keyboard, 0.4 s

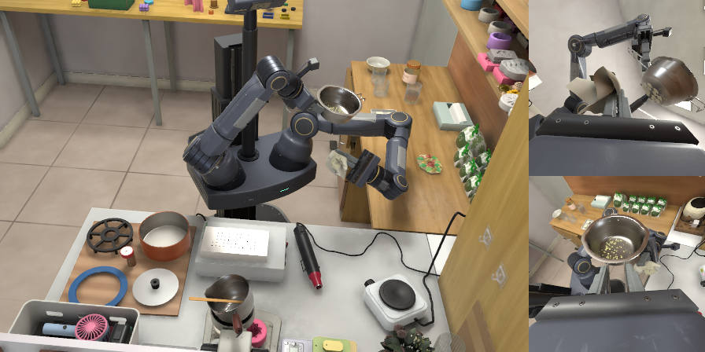R 171 722 1176, 59 67 45, 46 18 -87, 33. L 258 886 1159, -86 -50 9, 49 -77 41, 2. Base. Camera 1165, 2 65 76, 100 -3 0

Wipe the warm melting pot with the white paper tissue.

R> a6 s1 i8 q11 l4 x12 L> a39 r21 s4 k7 e10 j5 z3
